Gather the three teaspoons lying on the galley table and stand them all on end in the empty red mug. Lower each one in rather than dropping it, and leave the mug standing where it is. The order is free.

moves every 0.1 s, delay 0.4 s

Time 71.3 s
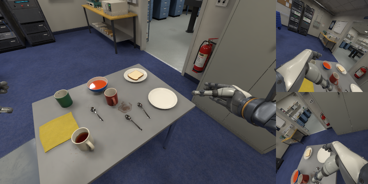C544 R554572328430534562571529564096t515488623i521606624m504606625r487607622l472604602e611564230 L399567313567542561563512423096t515512623i521394624m504394625r487393622l472396602e414605242

hold
Lm500502500
Li498500500m500519499r500511501l500502501
Li496500500m500544485r500542494l502524507
Li495500500m501556462r502564467l506554496
Lm502543456r503553448l507562468
Li498500500m502519467r502525453l504539454
Lm501504486r501504475l501512464
Lm501501494l501500483
Lt500499500i499501500m500500496r500500497l501500495
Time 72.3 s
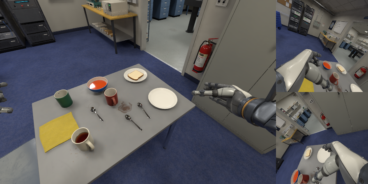C544 R554572328430534562571529564096t515488623i521606624m504606625r487607622l472604602e611564230 L399567313567542561563512423074t515512623i516395624m505452592r489456593l477448599e414605242

L502504503499504501500t500489501i499511501l501500496
L505510507497509503500t500488501m500500498l500500498
L509518511495514505500t500486499i500515496
L513525515495516506500t500488494i500513489
L515529518495517507500t500487486i501514483
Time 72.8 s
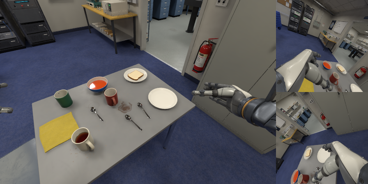C544 R554572328429534562571529564096t515488623i521606624m504606625r487607622l472604602e611564230 L400568314568543559561512422067t515509624i515398625m506456575r490460567l479461561e413605242

L516529518495516508500t500489484i501511486
L516529518496516508500t501490488i502510493
L516528518496515509500t501488494i501510499
L517529518497515510500t501490498i500505500
L517529518498515510500t501496499i501505500
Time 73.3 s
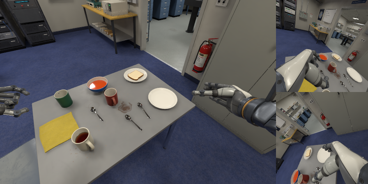C544 R554572328430534562571529564096t515488623i521606624m504606625r487607622l472604602e611564230 L407581321576555533534509406033t516487612i516422609m506456574r490460566l478461560e410602244

L517529518498515510500i500503500
L517528517498514510500t500501500
L517529517499514511500t500498500
L517529518500514511500t500496500i500501500
L518529517501513511500t500498500i501503499
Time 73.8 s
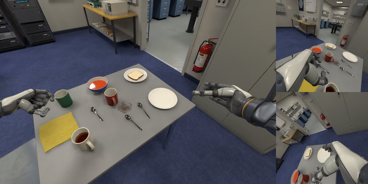C544 R554572328430534562571529564096t515488623i521606624m504606625r487607622l472604602e611564230 L415596329573568510506508401018t517476606i517431608m506456574r490460566l478461560e408600249

L518529517501513511500t500494498i501508497m500500497r500499498l501500498
L517529516502513512500t500498499i500503499m500500499r500500499l501500500
L517529516503512512500t500499500i499498500m500500501r500499500
L518529516504512511500m500500502r500500501l500500501
L518530516504512512500i499497501
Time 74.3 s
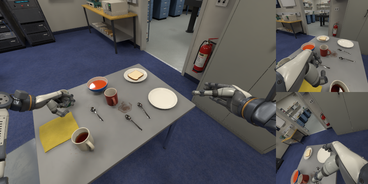C544 R554572328430534562571529564096t515488623i521606624m504606625r487607622l472604602e611564230 L426614338556583490475505403012t517473606i518436607m506456574r490460566l479461559e408597260

L517530515505512512500
L517530514506511511500
L517530513506511511500
L516531513507511512500
L514530511508511512500
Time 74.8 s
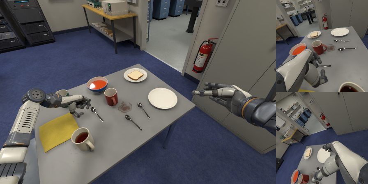C544 R554572328430534562571529564096t515488623i521606624m504606625r487607622l472604602e611564230 L434631347533593485452503412012t517472606i517434608m506456574r490460566l479461560e413597269

L512528509508510511500
L509524507508509510500
L506519503507508508500
L503511500505505505500
hold
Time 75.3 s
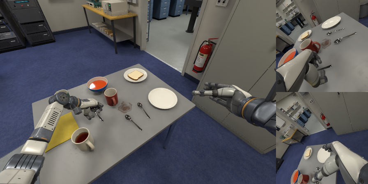C544 R554572328430534562571529564096t515488623i521606624m504606625r487607622l472604602e611564230 L441646353512599492436502423012t517472606i517434608m506456574r490460566l479461560e418599274

hold
L500500501500500500500
hold
hold
L501502500
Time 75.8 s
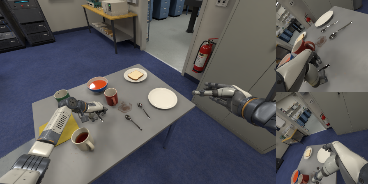C544 R554572328430534562571529564096t515488623i521606624m504606625r487607622l472604602e611564230 L443653354501600501428501430012t517472606i517434608m506456574r490460566l479461560e421601274

L502504500501500500500
L503505500
L503505499
L502506499
L500506500
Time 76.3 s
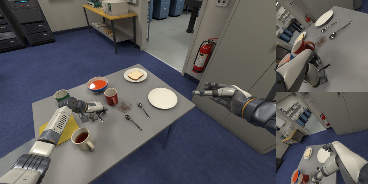C544 R554572328430534562571529564096t515488623i521606624m504606625r487607622l472604602e611564230 L443654355501600501428501430012t517472606i517434608m506456574r490460566l479461560e422601274

L500505500
L500505500
L500506500
L500506500
L500505500
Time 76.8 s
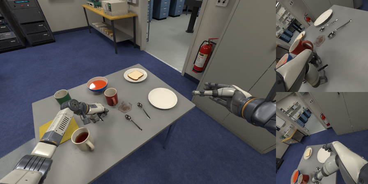C544 R554572328430534562571529564096t515488623i521606624m504606625r487607622l472604602e611564230 L444657354501600501428502430012t517472606i517434608m506456574r490460566l479461560e423602273

L500505500
L500500500
Li500499501
hold
hold
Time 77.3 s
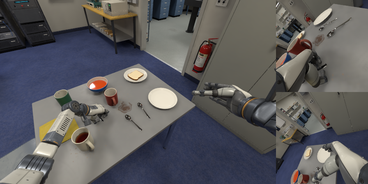C544 R554572328430534562571529564096t515488623i521606624m504606625r487607622l472604602e611564230 L444659355501600502428502430012t517472606i518434607m506456574r490460566l479461560e424603274

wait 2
Lt500495500i500504500
Li500505500
hold
L500501500i501505500
Li501504500
Lt500499500i500504500
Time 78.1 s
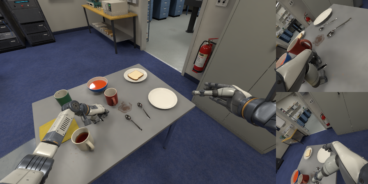C544 R554572328430534562571529564096t515488623i521606624m504606625r487607622l472604602e611564230 L444659355501600502428502430010t517470606i518435608m506456574r490460566l479461560e424603274

Lt500498500i500504500
Lt500497501i500504501
Lt501496501i501504501
Li501504500
Lt500497500i500504500
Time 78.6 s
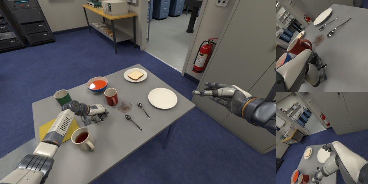C544 R554572328430534562571529564096t515488623i521606624m504606625r487607622l472604602e611564230 L444659355501600502428502430003t517467606i518442607m506456574r490460566l479461560e424603274

Lt500500498i500502498
Lt500498497i500504497m500500497r500500498l500500498
Lt501497497r500500497
Lt501495498i501504499m500500497l501500497
Lm500500497r500500497
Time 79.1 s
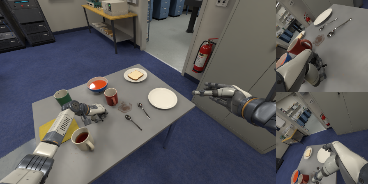C544 R554572328430534562571529564096t515488623i521606624m504606625r487607622l472604602e611564230 L444659355501600502428502430000t517464607i519445608m506456574r490460566l479461560e424603274

Lm500500497r500500497l501499498
hold
Lm500500498r500499498l500499498
hold
hold
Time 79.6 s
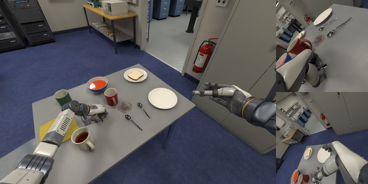C544 R554572328430534562571529564096t515488623i521606624m504606625r487607622l472604602e611564230 L444659355501600502428502430000t518465607i519446608m507456570r490460563l479461557e424602274

L500498499
L500494499
L500488501
L500484501500499499500
L500481502497497496500
L500478503493494492500
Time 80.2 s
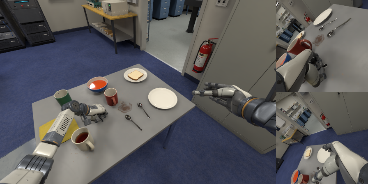C544 R554572328430534562571529564096t515488623i521606624m504606625r487607622l472604602e611564230 L444658354501600501428502430000t518465607i519446608m507456568r490459560l479460554e423602273

L501472506491491490500
L502469508491490488500
L503469510491490487500
L505469511492489488500
L506469512493489488500
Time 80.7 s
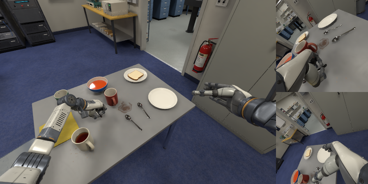C544 R554572328430534562571529564096t515488623i521606624m504606625r487607622l472604602e611564230 L445647356511599493435502424000t518465607i519446608m507456568r490459560l479460554e421600276

L507471513494489487500
L508472515494488487500
L509472516495488488500
L509473516496488488500
L510474517497487488500
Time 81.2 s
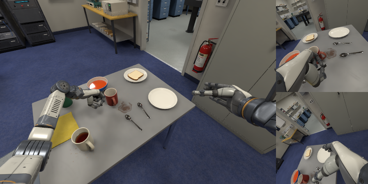C544 R554572328430534562571529564096t515488623i521606624m504606625r487607622l472604602e611564230 L449629361537592484452504412000t518465607i519446608m507456568r490459560l479460554e423595284

L511475518498486488500
L511476519499486488500
L513478520499486488500
L514480521500486489500
L515482522501485489500
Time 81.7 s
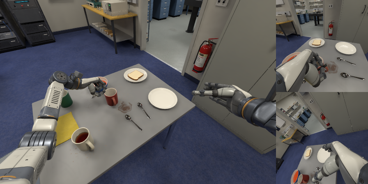C544 R554572328430534562571529564096t515488623i521606624m504606625r487607622l472604602e611564230 L455614371560579489476505403000t518465607i519446608m507456568r490459560l479460554e426592289

L515485523502485489500
L515492522502485490500
L514498520502484491500
L512503515502486492500
L508505510503489494500
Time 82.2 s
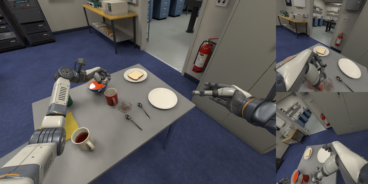C544 R554572328430534562571529564096t515488623i521606624m504606625r487607622l472604602e611564230 L462604382575566505501507400000t518465607i519446608m507456568r490459560l479460554e431592291

L504504505502493497500
hold
hold
hold
L497506498501501495500
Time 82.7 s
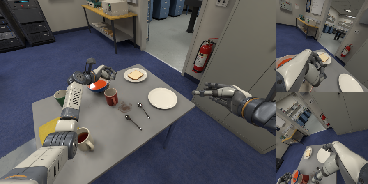C544 R554572328430534562571529564096t515488623i521606624m504606625r487607622l472604602e611564230 L469604391580554527527508404000t518465607i519446608m507456568r490459560l479460554e440597290

L493512495503501490500
L490520494503501487500
L489524494503501486500
L487528494502501487500
L486528495501501489500
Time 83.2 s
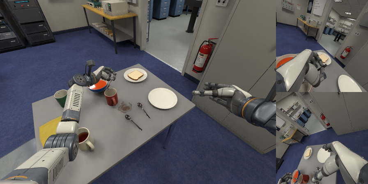C544 R554572328430534562571529564096t515488623i521606624m504606625r487607622l472604602e611564230 L468605391583549527527508404000t518465607i519446608m507456568r490459560l479460554e440598289

L486525496501501491500
L487521498500500492500
L489518499499500493500
L491514500499500495500t500496498i500504497
L493511501498500497500
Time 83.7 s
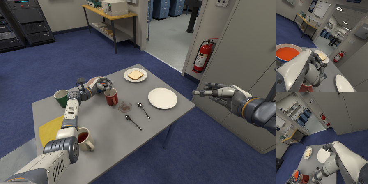C544 R554572328430534562571529564096t515488623i521606624m504606625r487607622l472604602e611564230 L461618388592527528527505404000t518465607i519446608m507456568r490459560l479460554e440600287

L496508500498500498500
Le493484510
L500501500499501500500
hold
L500501500
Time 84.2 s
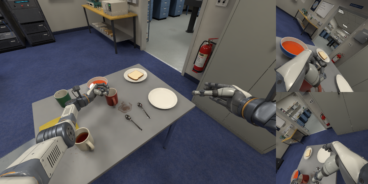C544 R554572328430534562571529564096t515488623i521606624m504606625r487607622l472604602e611564230 L457626387594518528528501404000t517465607i519446608m507456568r490459560l479460554e437592294

L500501500500500500500e501503499
hold
hold
Lt501497499i501503498
L500500500t500499500i500501500
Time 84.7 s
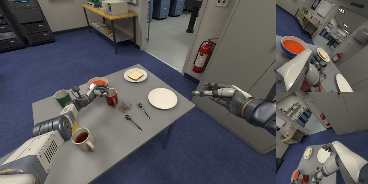C544 R554572328430534562571529564096t515488623i521606624m504606625r487607622l472604602e611564230 L456626387595518527527500404000t517465607i519446608m507456568r490459560l479460554e435587296

Lt500501500i500499500
Lt500503500i499496500
Lt500506500i499494500
Lt500509500i499488500m500500502r500500502l500500502
Lt500506500m500500505r500501504l500500503
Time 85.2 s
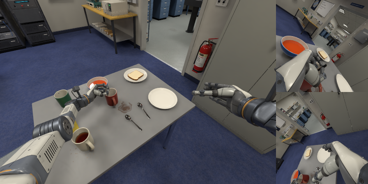C544 R554572328430534562571529564096t515488623i521606624m504606625r487607622l472604602e611564230 L457626387595518527527500404000t517465607i519446608m507456568r490459560l479460554e435587296

Lr500501505
Lm500500504r500500502
Lr500500502l500500502
L499500500
L498499500
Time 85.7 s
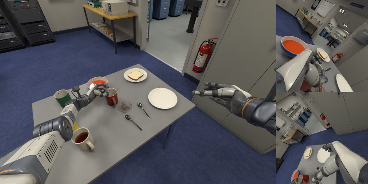C544 R554572328430534562571529564096t515488623i521606624m504606625r487607622l472604602e611564230 L457626387595518527527500404013t517473607i518434608m507457571r490460563l479460557e435587296

L496498499m500500501l500501501e500504497
L493495497499504504500t500499500e497504496
L492494493498508508500
L496493489498509509500
L504495484499509509500
L510496481499509509500
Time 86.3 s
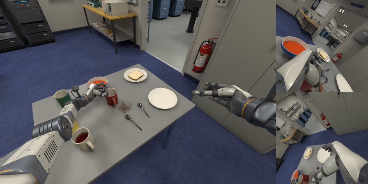C544 R554572328430534562571529564096t515488623i521606624m504606625r487607622l472604602e611564230 L455626387595518526527500404013t517473607i518433608m507457574r490460566l478460559e434588295

L515498480499510510500
L520500479499511512500e496513484
L522502478500512513500
L523503479500512513500
L524505480501512513500
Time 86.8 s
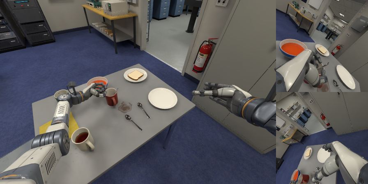C544 R554572328430534562571529564096t515488623i521606624m504606625r487607622l472604602e611564230 L455623380593534511512500401013t517472607i518433608m507457574r490460566l478461559e433596289

L525506480502512514500
L524506481502512514500
L524506482502512514500
L525508481503512514500
L526509481504511513500
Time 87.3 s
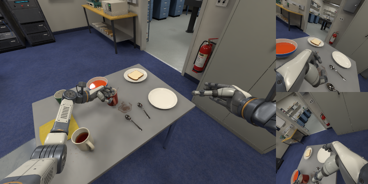C544 R554572328430534562571529564096t515488623i521606624m504606625r487607622l472604602e611564230 L468626366581558490488501401013t517472607i518433608m507457574r490460566l478461559e432602280

L525510482505511513500
L525511483506511514500
L525512483506511514500
L524514483507510513500
L524516483507510513500
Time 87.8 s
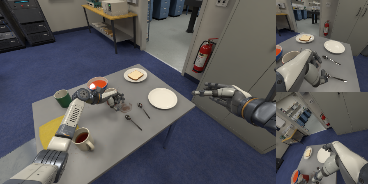C544 R554572328430534562571529564096t515488623i521606624m504606625r487607622l472604602e611564230 L480631356562576480468500405013t517472607i518433608m507457574r490460566l478461559e433604278

L523517484508510513500
L521519485509510513500
L519522486509510513500
L516523489509510513500
L511522492510509513500
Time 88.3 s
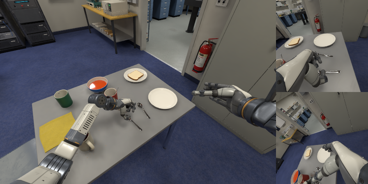C544 R554572328430534562571529564096t515488623i521606624m504606625r487607622l472604602e611564230 L492639346536591481450501414013t517472607i518433608m507457574r490460566l478461559e436607275

L507518495509508511500
L504514496508507508500
L501508499505504504500
L500502500
hold
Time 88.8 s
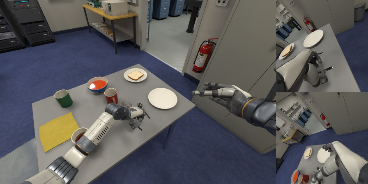C544 R554572328430534562571529564096t515488623i521606624m504606625r487607622l472604602e611564230 L501652340507600495433501426013t517472607i518433608m507457574r490460566l478461559e440610272

hold
hold
L500503500
L501505499
L501506499500501501500
L501506499
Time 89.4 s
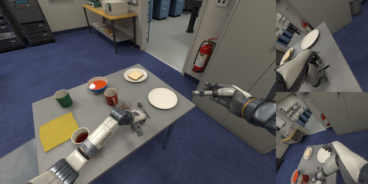C544 R554572328430534562571529564096t515488623i521606624m504606625r487607622l472604602e611564230 L501654340501600501430502429013t517472607i518433608m507457574r490460566l478461559e440610272

L500505500
L500506500
L500505500
L500505500
L500506500
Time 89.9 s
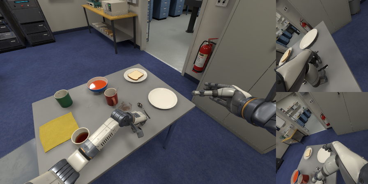C544 R554572328430534562571529564096t515488623i521606624m504606625r487607622l472604602e611564230 L501657339500600501429501430013t517472607i518433608m507457574r490460566l478461559e441610271

L500506500
L500500500i499500500
hold
hold
Lt500501500
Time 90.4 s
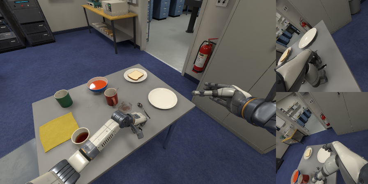C544 R554572328430534562571529564096t515488623i521606624m504606625r487607622l472604602e611564230 L502659340501600501429502430013t517473606i518434607m507457574r490460566l478461559e441610271

hold
hold
Lt500496500i500505500
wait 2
L500501499t500497500i500505500
hold
Lt500501500i500504500
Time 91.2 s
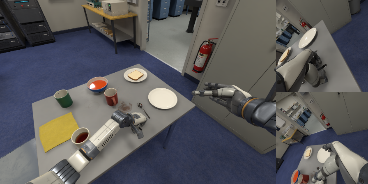C544 R554572328430534562571529564096t515488623i521606624m504606625r487607622l472604602e611564230 L502659340501600501429501430009t517470606i518437607m507457574r490460566l478461559e441610271

Lt500504500i500504500
Li500504500
Li500504500
Li500504500
Li500504500
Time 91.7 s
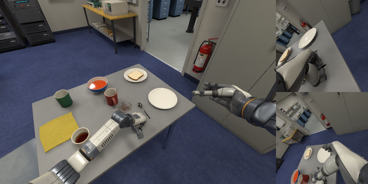C544 R554572328430534562571529564096t515488623i521606624m504606625r487607622l472604602e611564230 L502659339501600501429501430004t517469606i518442607m507457574r490460566l478461559e441611271

Lt500498500i500501500m500500499
Lt501495498i501502498m500500497r500499498l501500498
Lt501492497i501504497r500500497
Lm500500497l501499497
Lt500495498i500505498m500500497r500500497
